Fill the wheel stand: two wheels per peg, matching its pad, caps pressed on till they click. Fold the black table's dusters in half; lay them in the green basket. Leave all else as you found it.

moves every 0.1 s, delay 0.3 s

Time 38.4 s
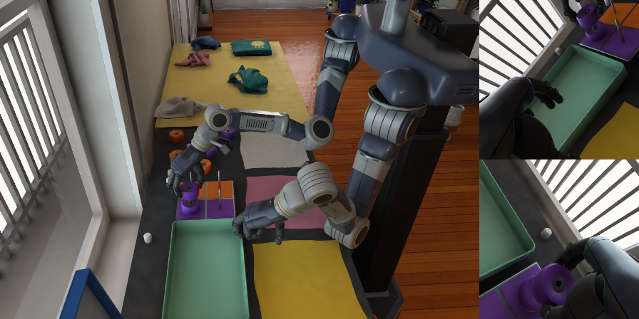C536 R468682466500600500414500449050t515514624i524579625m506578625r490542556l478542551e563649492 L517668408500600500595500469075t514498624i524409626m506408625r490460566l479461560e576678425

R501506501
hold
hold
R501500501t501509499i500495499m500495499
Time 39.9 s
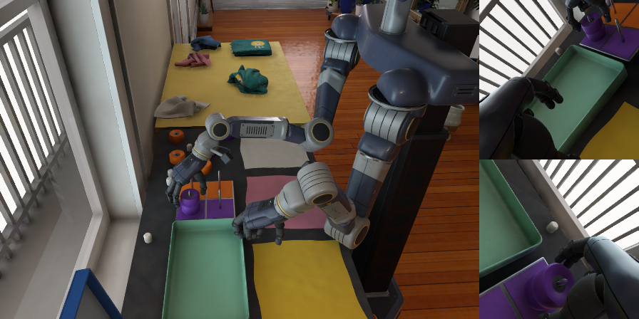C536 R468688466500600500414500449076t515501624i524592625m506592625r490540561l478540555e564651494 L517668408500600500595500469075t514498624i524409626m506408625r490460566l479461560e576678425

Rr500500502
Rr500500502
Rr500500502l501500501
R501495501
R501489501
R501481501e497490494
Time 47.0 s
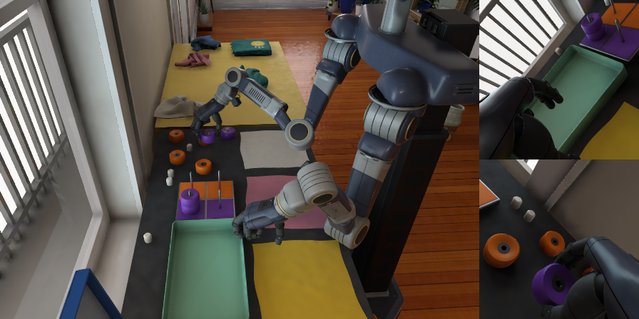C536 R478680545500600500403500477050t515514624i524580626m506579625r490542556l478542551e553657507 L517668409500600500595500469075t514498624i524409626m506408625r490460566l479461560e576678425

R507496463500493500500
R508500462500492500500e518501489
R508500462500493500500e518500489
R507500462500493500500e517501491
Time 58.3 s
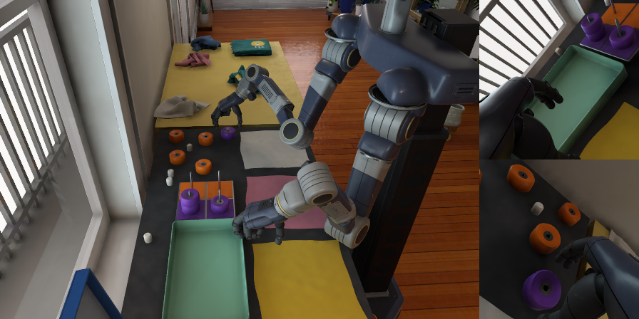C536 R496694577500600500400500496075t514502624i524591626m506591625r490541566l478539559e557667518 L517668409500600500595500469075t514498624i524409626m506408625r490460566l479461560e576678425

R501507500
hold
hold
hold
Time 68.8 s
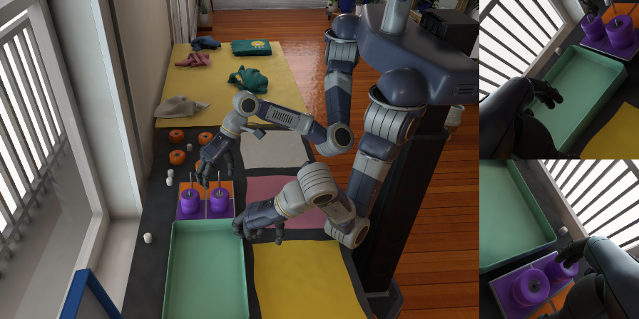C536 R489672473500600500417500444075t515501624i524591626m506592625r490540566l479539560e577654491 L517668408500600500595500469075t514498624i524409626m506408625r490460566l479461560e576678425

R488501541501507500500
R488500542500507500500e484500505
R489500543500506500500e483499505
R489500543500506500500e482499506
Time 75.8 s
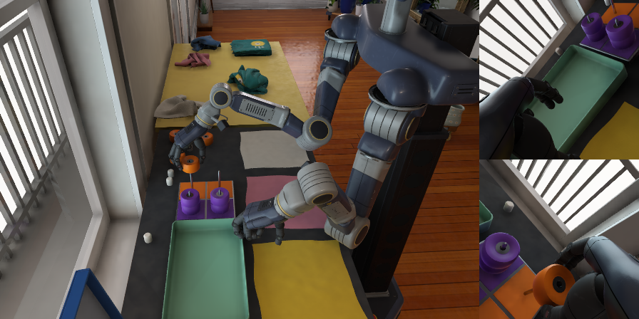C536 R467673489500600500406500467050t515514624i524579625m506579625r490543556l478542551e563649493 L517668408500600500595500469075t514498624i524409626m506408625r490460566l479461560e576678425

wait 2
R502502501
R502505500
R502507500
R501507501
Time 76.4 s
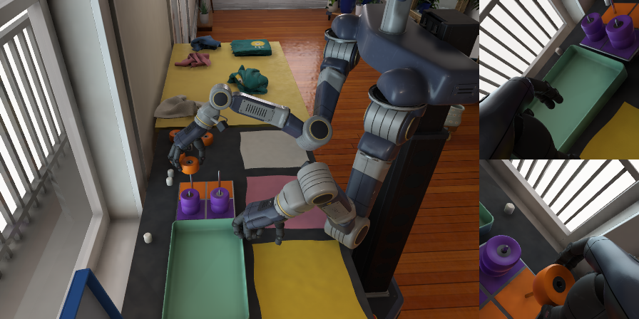C536 R467674488500600500406500467050t515514624i524579625m506579625r490543556l478542551e563650493 L517668408500600500595500469075t514498624i524409626m506408625r490460566l479461560e576678425

R501507501
R501507501
R501508501
R501510501
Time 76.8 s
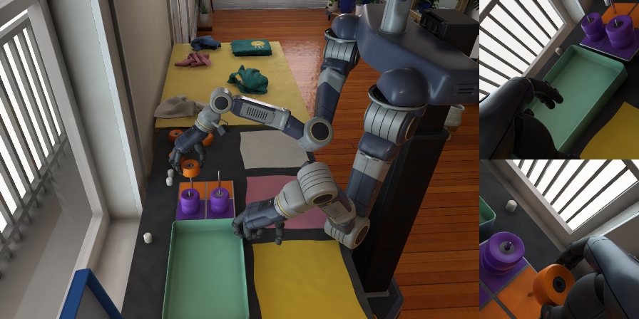C536 R467677488500600500406500467050t515514624i524579625m506579625r490543556l478542551e564651494 L517668408500600500595500469075t514498624i524409626m506408625r490460566l479461560e576678425

R501513501
R501515501e503504502
R501516501e503504502
R501517501e503505503
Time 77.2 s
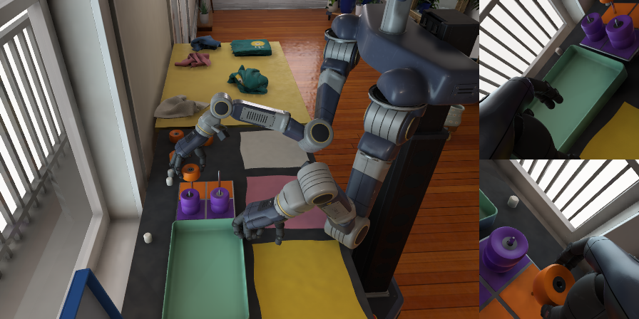C536 R467682488500600500406500467050t515514624i524579625m506579625r490543556l478542551e565653495 L517668408500600500595500469075t514498624i524409626m506408625r490460566l479461560e576678425

R501517501
R501516501
R501515501t502518498
R501512501
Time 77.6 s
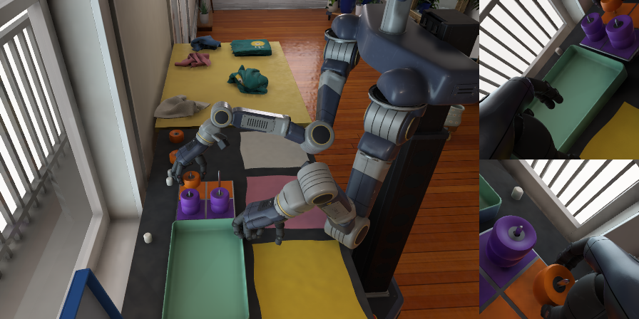C536 R467690488500600500406500467050t515514624i524579625m506579625r490543556l478542551e566656496 L517668408500600500595500469075t514498624i524409626m506408625r490460566l479461560e576678425

hold
R501501501
hold
hold
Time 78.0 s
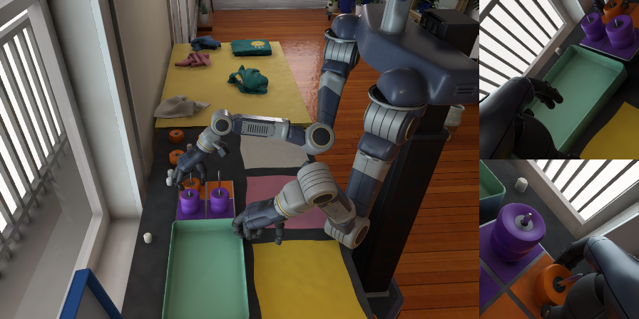C536 R467695488500600500406500467050t515514624i524579625m506579625r490543556l478542551e567658498 L517668409500600500595500469075t514498624i524409626m506408625r490460566l479461560e576678425

Rt501509499i500495499m500495499
Rt500499500i500499500m500499500
Rt500498500i500502500m500502500
Rt500498500i500503500m500503500
Rt500497500i500504500m500504500
Rt500493500i500507500m500507500r500499502l500499501
Rt500491500i500509500m500509500r500497503l501497503
Rr500498506l500498504
Rm500504500r500499504l501499506
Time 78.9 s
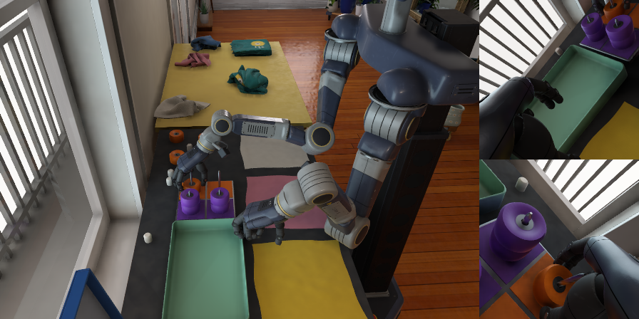C536 R467695488500600500406500467061t515509625i524585625m506584625r490543556l478542551e567658498 L517668408500600500595500469075t514498624i524409626m506408625r490460566l479461560e576678425

Rl501500505
Rr500500502
Rr500500502l500500502
Rr500500502
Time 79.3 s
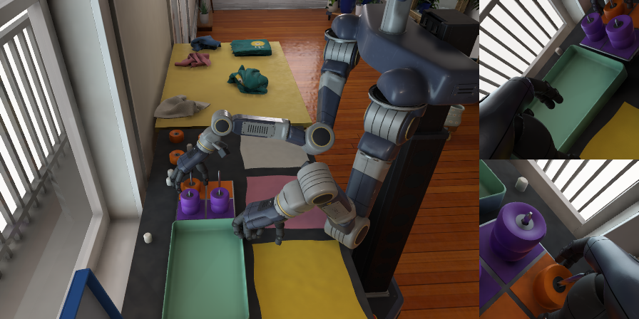C536 R467695488500600500406500467074t515502625i524591625m506591625r490541562l479540557e567658498 L517668408500600500595500469075t514498624i524409626m506408625r490460566l479461560e576678425

Rr500500502
Rr500500502
R501496501r500500502
R501491501
R501483501
R501476501
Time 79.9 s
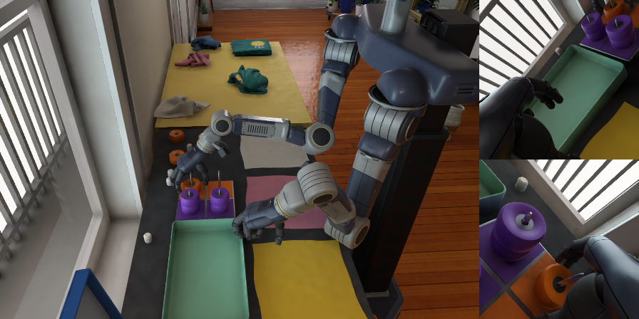C536 R467695488500600500406500467075t515502624i524591625m506591625r490540565l478540559e567658498 L517668408500600500595500469075t514498624i524409626m506408625r490460566l479461560e576678425

R501471501
R501469501
R500470502e492485491
R499472504
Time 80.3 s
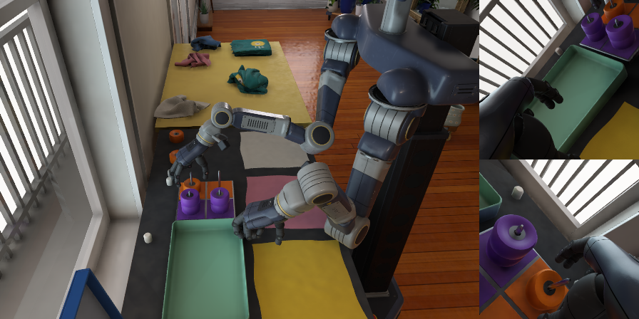C536 R467685488500600500406500467075t515502624i524591625m506591625r490540566l478540559e566655496 L517668408500600500595500469075t514498624i524409626m506408625r490460566l479461560e576678425

R498477510500501500500
R495485517500502500500
R491492524500502500500
R489497530500502500500
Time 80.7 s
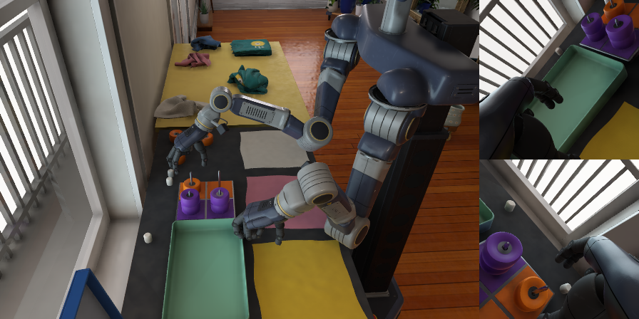C536 R467674490500600500405500468075t515502624i524591625m506591625r490540566l478540559e562649493 L517668408500600500595500469075t514498624i524409626m506408625r490460566l479461560e576678425

R488500534500503500500
R487501538499504500500e482496509
R486501539499504500500e480494510
R486500540500503500500e479495512
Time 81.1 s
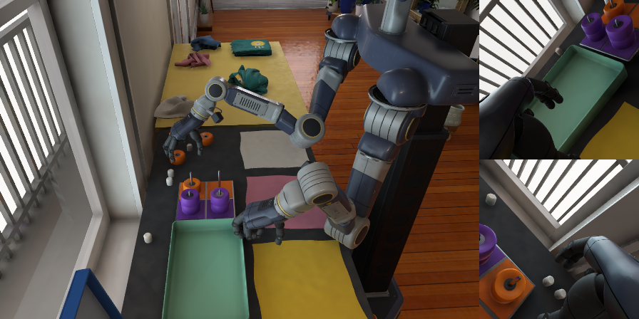C536 R462672502500600500404500471075t515502624i524591625m506591625r490540566l478540559e556648496 L517668409500600500595500469075t514498624i524409626m506408625r490460566l479461560e576678425

R486500540500503500500e479496514
R486501539500504500500e479495515
R487503538500504500500e481496516
R488506535500503500500e483498516
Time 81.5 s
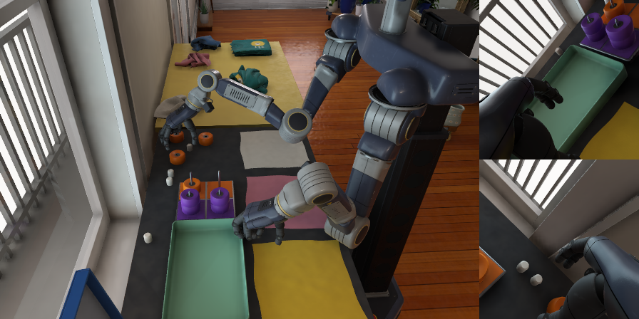C536 R456672520500600500403500476075t515502624i524591625m506591625r490540566l478540559e547646501 L517668409500600500595500469075t514498624i524409626m506408625r490460566l479461560e576678425

R491513528500502501500e489502514
R494523518
R498528510
R500528504500501500500
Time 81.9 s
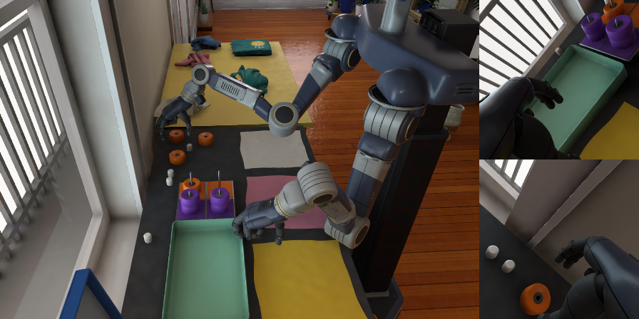C536 R450676534500600499402500481075t515502624i524591625m506591625r490540566l478540559e540646508 L517668409500600500595500469075t514498624i524409626m506408625r490460566l479461560e576678425

R501523501
R501516501
R501510501
hold
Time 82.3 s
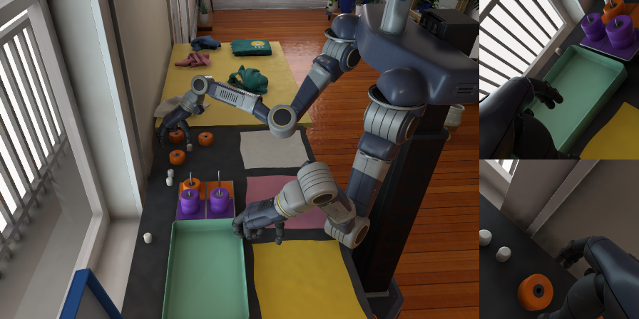C536 R449688537500600500402500482075t515502624i524591625m506591625r490540566l478540559e542650511 L517668409500600500595500469075t514498624i524409626m506408625r490460566l479461560e576678425

R501500500
hold
hold
R501504501
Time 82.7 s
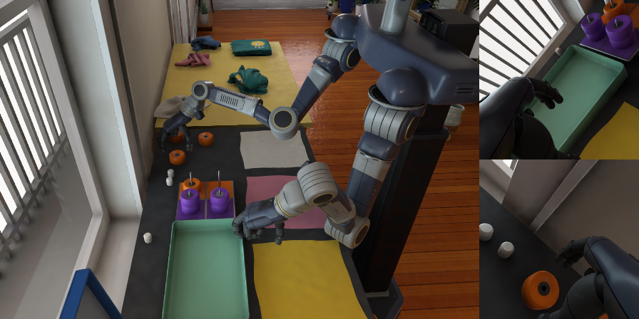C536 R449690537500600500402500482075t515502624i524591625m506591625r490540566l478540559e543651511 L517668409500600500595500469075t514498624i524409626m506408625r490460566l479461560e576678425

R501509501
R501512501
R501513501
R501515500e501502501
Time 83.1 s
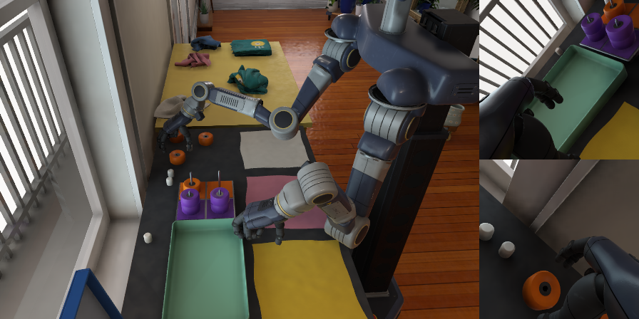C536 R449692537500600500402500482075t515502624i524591625m506591625r490540566l478540559e543652512 L517668409500600500595500469075t514498624i524409626m506408625r490460566l479461560e576678425

R501514500
R501511500
R501509501
R501505501
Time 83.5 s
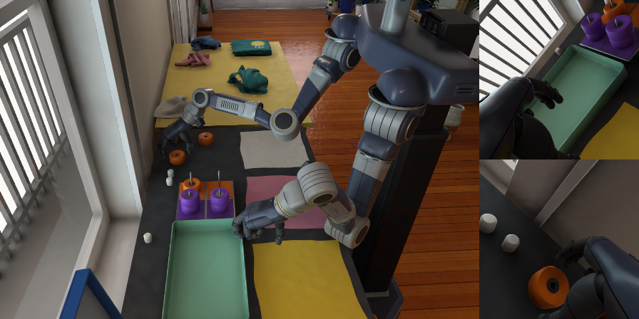C536 R449699537500600500402500482075t515502624i524591625m506591625r490540566l478540559e544654512 L517668409500600500595500469075t514498624i524409626m506408625r490460566l479461560e576678425

hold
hold
Rt500504500i500496500m500496500
Rt500511500i500488500m500488500
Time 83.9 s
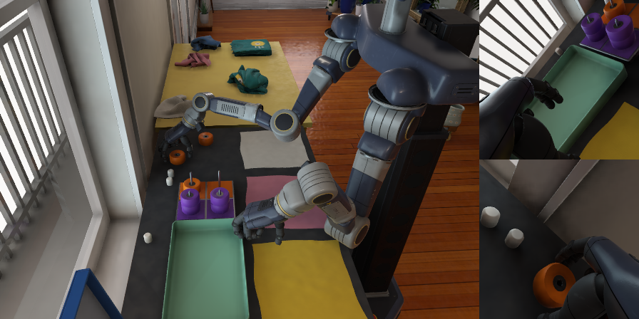C536 R449701537500600500402500482075t515502624i524591625m506591625r490540566l478540559e544655513 L517668409500600500595500469075t514498624i524409626m506408625r490460566l479461560e576678425

Rt500511500i500488500m500488500
Rt500511500i500494500m500490500
Rt500503500i499500500
Ri499498500m500499500
Rt500508500i499494500m500496499r500500498l501500499
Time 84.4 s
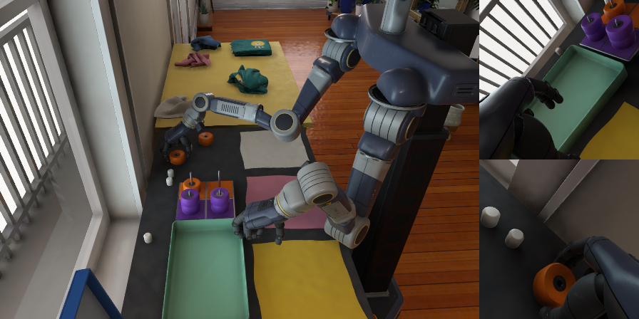C536 R449701537500600500402500482054t515512625i524581625m506580625r490540566l478540559e545655513 L517668409500600500595500469075t514498624i524409626m506408625r490460566l479461560e576678425

Rt501515498i500491499m500493498r500500497l501500497
Rt501517498m500492498
Rt501518497i499490499m500490498r500500497
Ri499490499r500500497l500500498
Rm500490498l500500498
Rr500500497l500501498
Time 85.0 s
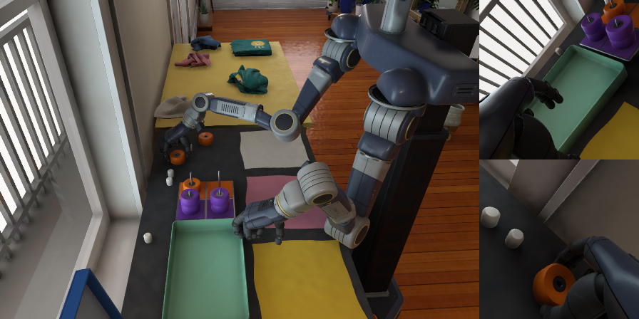C536 R449701537500600500402500482051t515513625i524579625m506579625r490540563l479540556e545655513 L517668409500600500595500469075t514498624i524409626m506408625r490460566l479461560e576678425

R501498500
R501493500r500501497l500501498
R500486501
R500477501
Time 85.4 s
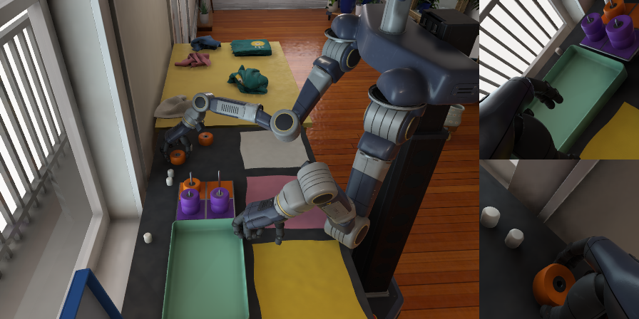C536 R449701537500600500402500482051t515513624i524579625m506578625r490540559l479540554e545655513 L517668409500600500595500469075t514498624i524409626m506408625r490460566l479461560e576678425

R501470501r500501498l500501498
R502465500
R501463500e491484493
R501462499r499502499e491483493
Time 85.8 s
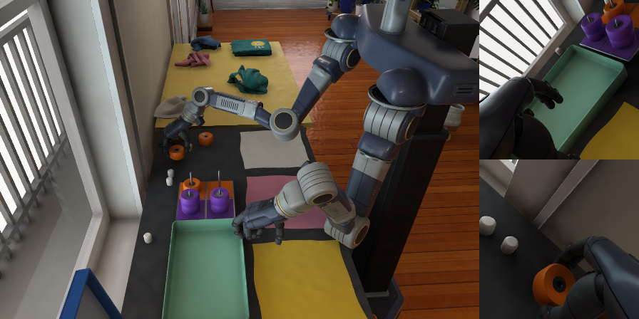C536 R449692537500600500402500482051t515513624i524579625m506578625r490541557l478541552e543652512 L517668409500600500595500469075t514498624i524409626m506408625r490460566l479461560e576678425

R503464495500499500500e494485493
R507473485500498500500e501490490
R511482475500498500500
R514491468500497500500
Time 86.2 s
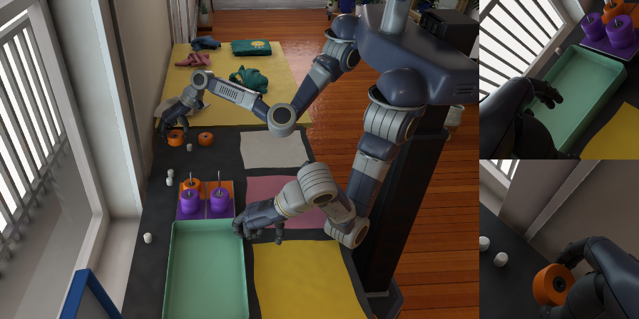C536 R450676536500600500402500482051t515513624i524579625m506578625r490543556l478542551e540646509 L517668409500600500595500469075t514498624i524409626m506408625r490460566l479461560e576678425

R515498465500497500500
R515501465500497500500
R515501466500497500500e518502487
R515501466500496499500
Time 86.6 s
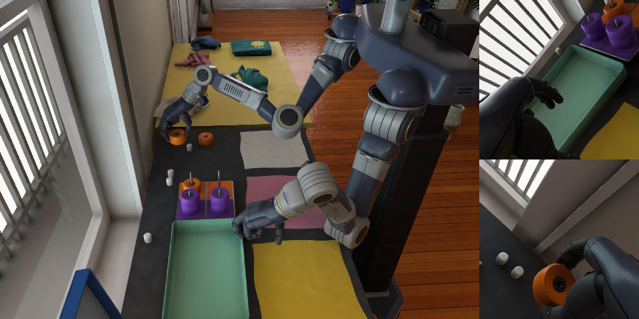C536 R455672522500600500403500478051t515513624i524579625m506578625r490543555l478542551e546646502 L517668408500600500595500469075t514498624i524409626m506408625r490460566l479461560e576678425

R515501465500496499500
R514501465500497500500
R514501466500497500500
R513501470499497500500e515501491
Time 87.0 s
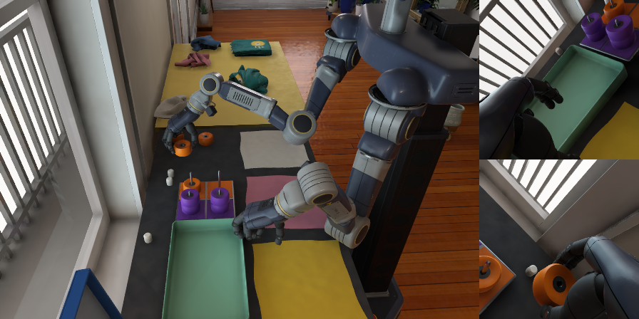C536 R461673506500600500404500472051t515513624i524579625m506578625r490543555l478542551e554648497 L517668408500600500595500469075t514498624i524409626m506408625r490460566l479461560e576678425

R511500474499498500500
R509500481500498500500
R506500488
R504500495
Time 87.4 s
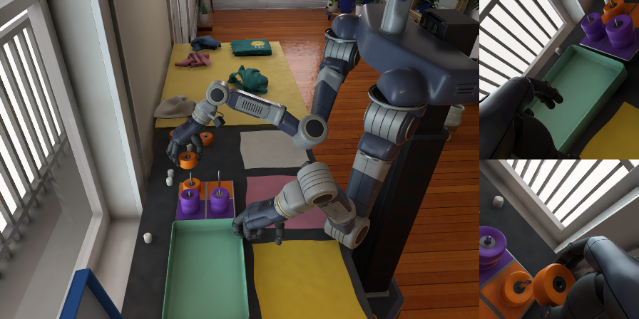C536 R466673492500600500405500469051t515513624i524579625m506578625r490543555l478542551e561649493 L517668408500600500595500469075t514498624i524409626m506408625r490460566l479461560e576678425

R502499499
hold
hold
R501502501
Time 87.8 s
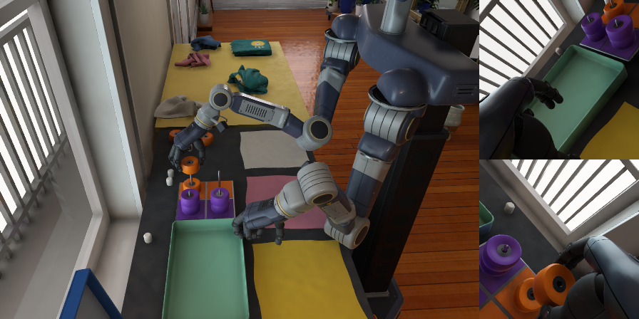C536 R467674488500600500405500467051t515513624i524579625m506578625r490543555l478542551e563649493 L517668409500600500595500469075t514498624i524409626m506408625r490460566l479461560e576678425

R501505501
R501507501
R500507501
R501507501
R501507501
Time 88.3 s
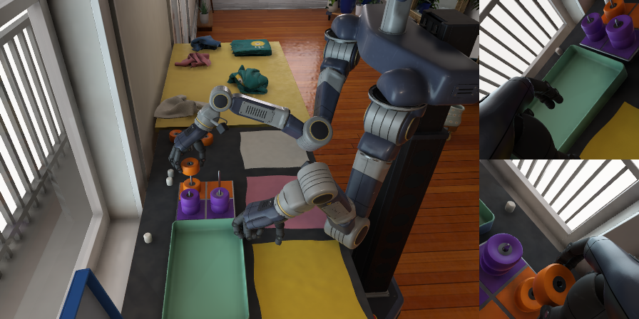C536 R467676488500600500405500467051t515513624i524579625m506578625r490543555l478542551e563650493 L517668408500600500595500469075t514498624i524409626m506408625r490460566l479461560e576678425

R501508501
R501509501
R501512501
R501515501
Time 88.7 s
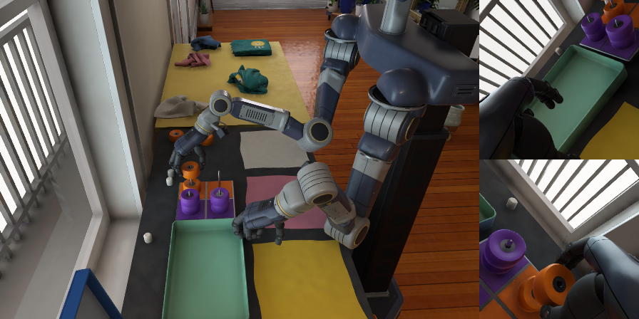C536 R467680488500600500405500467051t515513624i524579625m506578625r490543555l478542551e564652494 L517668408500600500595500469075t514498624i524409626m506408625r490460566l479461560e576678425

R501515501e503504502
R501512501e503502501
R501506501
hold
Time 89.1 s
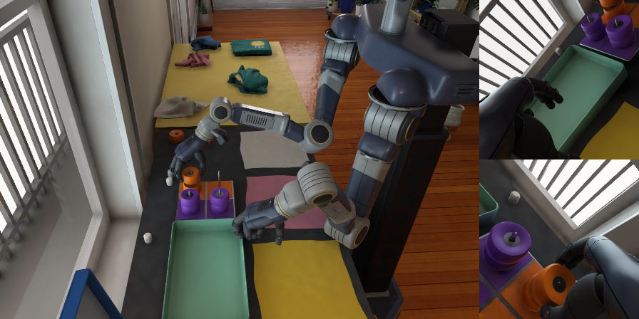C536 R467686488500600500405500467051t515513624i524579625m506578625r490543555l478542551e565654496 L517668409500600500595500469075t514498624i524409626m506408625r490460566l479461560e576678425

hold
Rt501514498i499493499m500493498
Rt500505500i500498500m500498500
Rt500499500i500501500m500501500
Rt500498500i500502500m500502500
Rt500497500i500503500m500503500
Rt500496500i500504500m500504500
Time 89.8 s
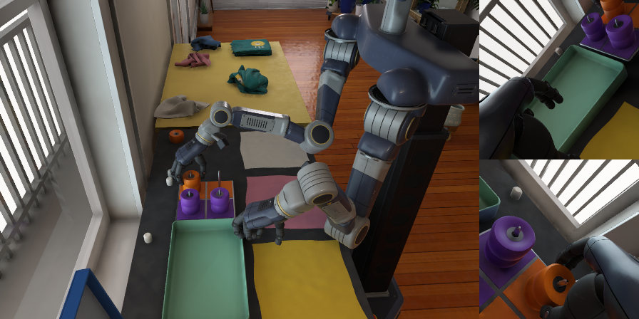C536 R467688488500600500405500467054t515511624i524580626m506580625r490543555l478542551e566655496 L517668408500600500595500469075t514498624i524409626m506408625r490460566l479461560e576678425

Rt500490500i500511500m500511500r500498504l500498504
Rt500492500l500499503
Rt500495500r500498507l501498506
Rt500499500r500500504l501500503
Rr500500502l500500503
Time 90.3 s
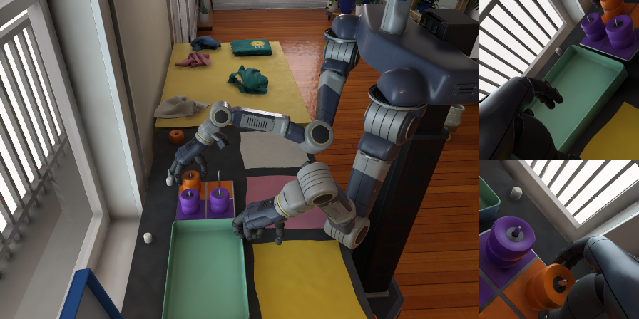C536 R467688488500600500405500467072t515502625i524590626m506590625r490541559l478540553e566655496 L517668408500600500595500469075t514498624i524409626m506408625r490460566l479461560e576678425

Rr500500502l500500502
Rr500500502
Rr500500502
Rr500500502l501500501
R501499501
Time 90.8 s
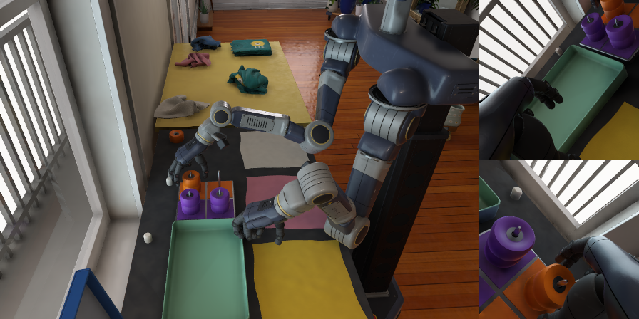C536 R467688488500600500405500467075t515501625i524592625m506591625r490541564l478540558e566655496 L517668408500600500595500469075t514498624i524409626m506408625r490460566l479461560e576678425

R501493501r500499501
R501485501l500499501
R501477501
R501473502
R501473505
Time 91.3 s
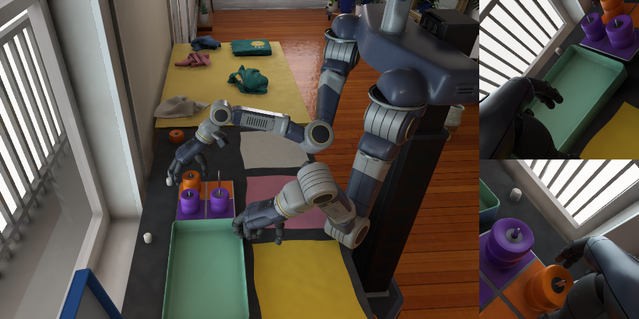C536 R467685488500600500405500467075t515501625i524592625m506591625r490540566l479540559e565654495 L517668408500600500595500469075t514498624i524409626m506408625r490460566l479461560e576678425

R502476511500502500500
R502484520500503500500e496494497
R502492528500504500500
R503497535500506500500
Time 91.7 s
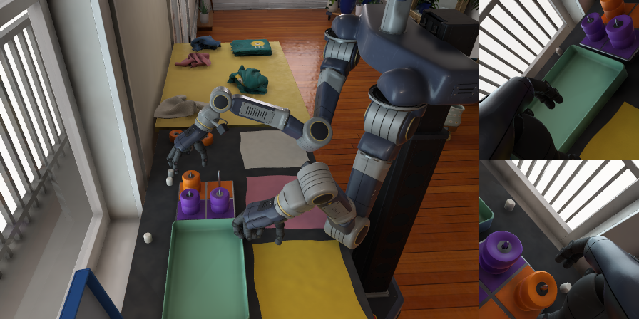C536 R467674490500600500405500469075t515501625i524592625m506592625r490540566l478539560e563650493 L517668408500600500595500469075t514498624i524409626m506408625r490460566l479461560e576678425

R504500540500507500500
R504501543500507500500
R504501544500507500500e492502507
R504500545500507500500e491501507
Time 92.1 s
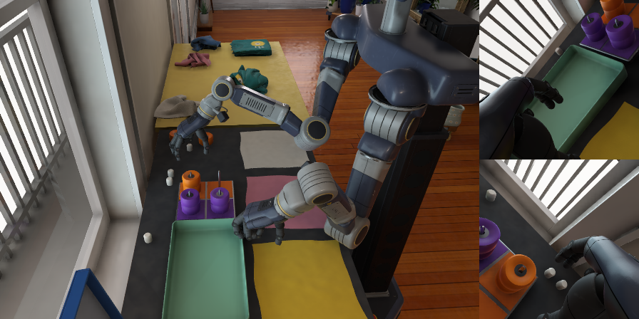C536 R468672505500600500403500477075t515501625i524592625m506592625r490540566l478539560e561651495 L517668409500600500595500469075t514498624i524409626m506408625r490460566l479461560e576678425

R504500545500507500500e489502508
R504501545500507500500e488502509
R504500545500507500500
R504500545500507500500
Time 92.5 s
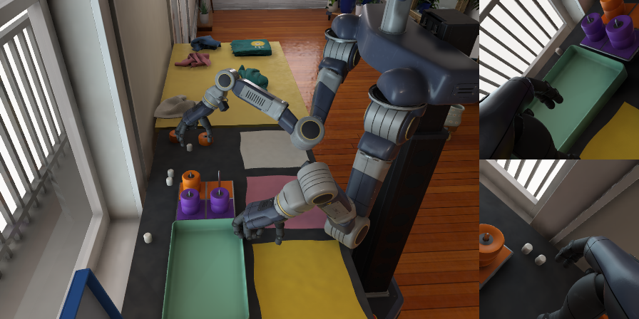C536 R470672524500600500401500487075t515501625i524592625m506592625r490540566l478539560e558652498 L517668408500600500595500469075t514498624i524409626m506408625r490460566l479461560e576678425

R504500545500507500500
R504500545500507500500e483498512
R504501545500508500500e483497513
R504503543500507500500e484498514
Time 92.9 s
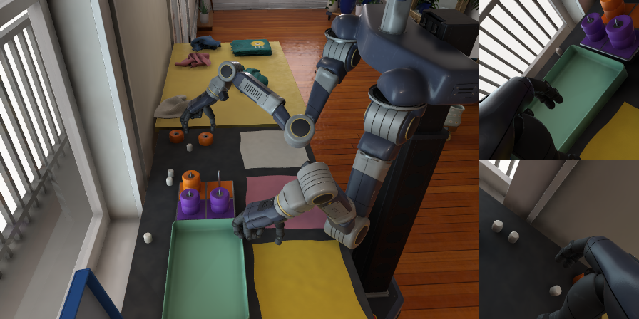C536 R472672544500600500400500498075t515501625i524592625m506592625r490540566l478539560e552653504 L517668409500600500595500469075t514498624i524409626m506408625r490460566l479461560e576678425

R504506539500506500500
R503516529500505500500
R502526519
R501530510501502500500
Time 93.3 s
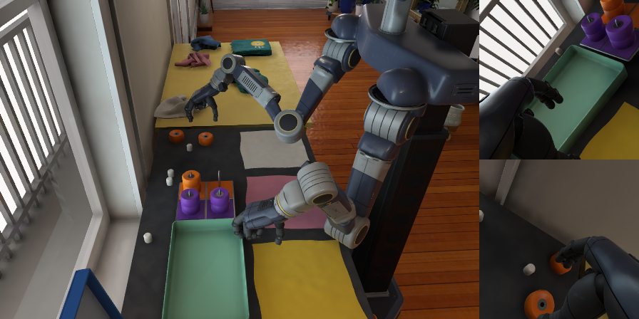C536 R474674562500600499400500509075t515501625i524592625m506592625r490540566l478539560e545653510 L517668409500600500595500469075t514498624i524409626m506408625r490460566l479461560e576678425

R501528503
R501522500
R501515500e505504500
R501507501
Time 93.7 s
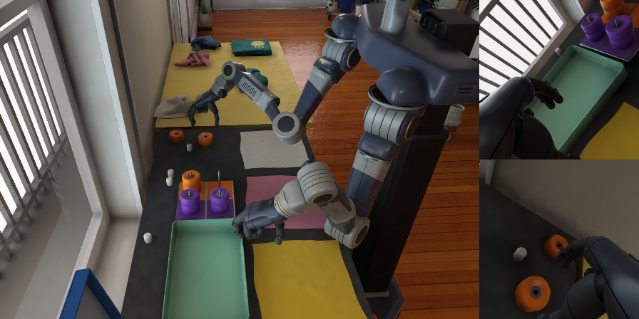C536 R474686567500600500401500512075t515501625i524592625m506592625r490540566l478539560e548658513 L517668409500600500595500469075t514498624i524409626m506408625r490460566l479461560e576678425

hold
hold
R501504500
R501509500
